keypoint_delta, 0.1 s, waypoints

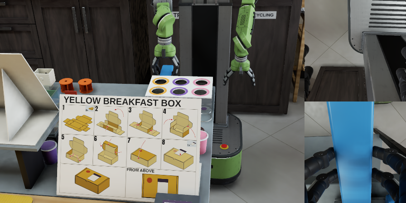R 21 798 1647, 0 100 0, 98 0 -17, 45, tips 19 -33 146, 18 29 147, -18 30 147, -18 -32 147. L 404 974 1876, 4 97 25, -99 0 17, 126, tips 18 74 147, 18 -74 147, -18 -74 147, -18 74 147. Base. Camera 1604, -3 50 87, 100 5 0

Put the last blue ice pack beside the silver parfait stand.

R490499448515501498486501503t500524492i500461483m500461483r500540484 L500499500 B500500500
